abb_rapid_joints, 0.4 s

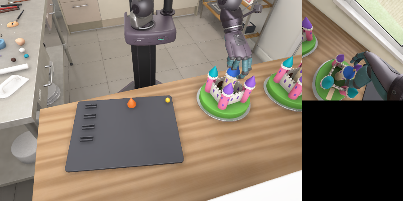R joints -45 28 -19 82 0 36 19, 584 304 180, -2 3 -100, 98 21 -1, 56, tips 15 11 125, 24 82 126, 6 82 125, -9 40 64, -22 40 58. Torso joints 657. Camera 1131 -51 678, -65 5 -76, 9 100 -1
MoveAbsJ [-45.0,28.4,-19.3,81.7,-0.4,36.1,19.4], vmax, fine, tool0;
g_MoveTo 56.0;
Set_thumb [15.0,11.1,124.5];
Set_index [24.0,81.9,125.6];
Set_middle [6.1,82.1,125.3];
Set_ring [-9.5,40.4,63.6];
Set_little [-21.5,39.6,57.9];
Set_torso [657.0];

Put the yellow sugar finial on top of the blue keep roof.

MoveAbsJ [-44.8,26.3,-19.2,77.7,-0.7,42.0,18.8], vmax, fine, tool0;
g_MoveTo 56.2;
Set_index [24.0,82.0,125.6];
Set_middle [6.1,82.2,125.3];
Set_ring [-10.5,40.4,65.6];
Set_little [-21.2,39.3,58.8];
